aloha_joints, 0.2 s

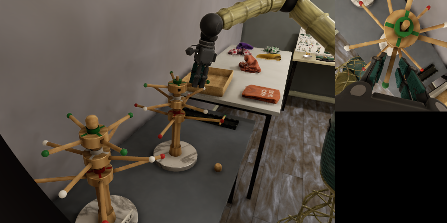R joints 125 28 67 106 -66 -70 29, 702 17 394, 12 11 -99, 65 -76 0, 33. Torso joints 618. Camera 330 903 756, 44 -76 -47, -86 -51 2
[2.181, 0.486, 1.164, 1.843, -1.155, -1.214, 0.513, 0.30, 0.618]

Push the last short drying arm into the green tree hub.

[2.192, 0.488, 1.168, 1.837, -1.142, -1.225, 0.505, 0.30, 0.618]
